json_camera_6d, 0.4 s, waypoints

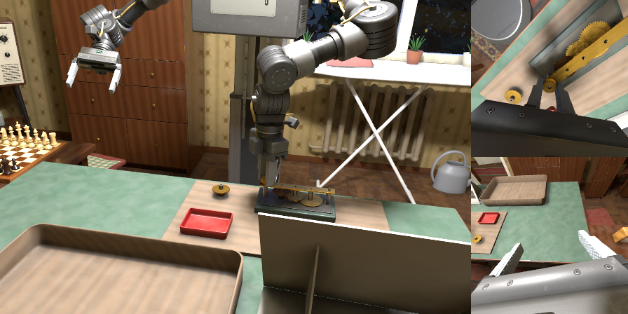R -416 -206 1094, -9 88 -47, -99 -14 -7, 110. L 77 54 970, -3 91 42, 44 39 -81, 25. Base. Camera 539, 3 -91 -42
{"right": {"position": [-0.416, -0.206, 1.094], "rotation": [0.124, -0.462, -0.878, -0.988, -0.139, -0.066], "gripper": 0.110}, "left": {"position": [0.077, 0.054, 0.970], "rotation": [0.897, -0.160, 0.412, 0.441, 0.385, -0.811], "gripper": 0.025}, "base": [0.000, 0.000, 0.000]}

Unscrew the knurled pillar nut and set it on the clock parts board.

{"right": {"position": [-0.415, -0.206, 1.094], "rotation": [0.124, -0.462, -0.878, -0.988, -0.139, -0.067], "gripper": 0.110}, "left": {"position": [0.078, 0.054, 0.970], "rotation": [0.211, -0.401, 0.891, 0.977, 0.111, -0.181], "gripper": 0.019}, "base": [0.000, 0.000, 0.000]}
